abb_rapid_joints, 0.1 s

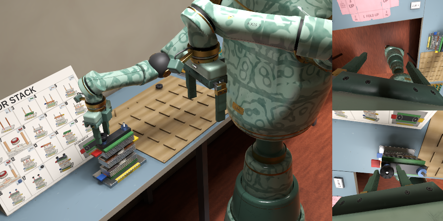R joints 48 13 -24 64 73 -131 113, 549 -240 185, -1 -1 -100, -77 -64 2, 47. L joints 132 47 -110 99 158 -119 89, 427 255 526, 0 0 -100, 0 -100 0, 110. Torso joints 474. Base. Camera 880 987 1068, -36 -76 -54, -88 47 -8
T_ROB_R: MoveAbsJ [47.7,12.8,-23.6,63.9,73.5,-131.2,112.9], vmax, fine, tool0;
T_ROB_R: g_MoveTo 46.6;
T_ROB_L: MoveAbsJ [132.1,47.0,-110.1,98.8,157.9,-118.6,88.8], vmax, fine, tool0;
T_ROB_L: g_MoveTo 110.0;
Set_torso [473.7];
Set_base [0.0,0.0,0.0];

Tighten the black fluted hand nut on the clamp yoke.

T_ROB_R: MoveAbsJ [48.4,14.6,-27.1,64.1,75.4,-129.1,84.5], vmax, fine, tool0;
T_ROB_L: MoveAbsJ [132.1,47.0,-110.1,98.7,157.9,-118.7,88.8], vmax, fine, tool0;
Set_base [-0.1,0.0,0.0];
